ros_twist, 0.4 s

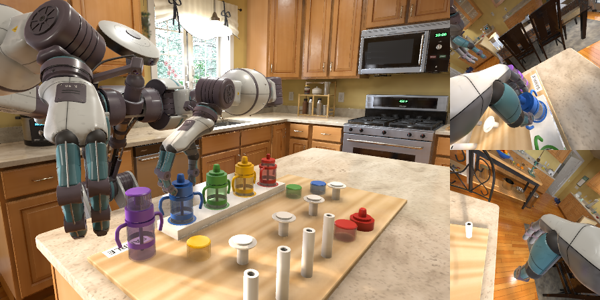R 839 -507 221, 1 1 -100, 88 -48 0, 80, tips 21 8 154, 34 109 155, 9 108 155. L 650 -202 135, 0 -1 -100, -10 99 -1, 55, tips 21 -20 153, 34 -95 154, 8 -97 154. Base. Camera 1218 -667 373, -65 73 -21, 74 67 0

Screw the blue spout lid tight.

right_twist: {linear: {x: 0.000, y: 0.000, z: 0.000}, angular: {x: 0.00, y: 0.00, z: 0.00}}
right_gripper: {position: 0.080}
right_thumb: {thumb_x: 0.000, thumb_y: 0.000, thumb_z: 0.000}
right_index: {index_x: 0.000, index_y: 0.000, index_z: 0.000}
right_middle: {middle_x: 0.000, middle_y: 0.000, middle_z: 0.000}
left_twist: {linear: {x: 0.000, y: 0.000, z: 0.024}, angular: {x: 0.00, y: 0.01, z: 1.00}}
left_gripper: {position: 0.061}
left_thumb: {thumb_x: 0.002, thumb_y: 0.003, thumb_z: 0.000}
left_index: {index_x: 0.000, index_y: -0.002, index_z: 0.000}
left_middle: {middle_x: 0.002, middle_y: -0.001, middle_z: 0.000}
cmd_vel: {linear: {x: 0.000, y: 0.000}, angular: {z: 0.000}}
